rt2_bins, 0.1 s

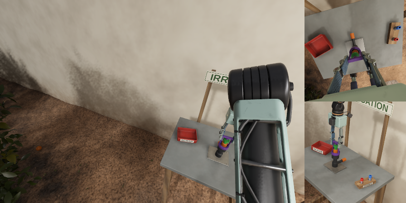R 589 0 957, 0 0 -100, 5 -100 0, 50. Base. Camera -2 172 1554, 72 34 -61, 43 -90 0

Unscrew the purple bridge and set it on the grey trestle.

0 128 128 128 128 128 146 185 128 128 128
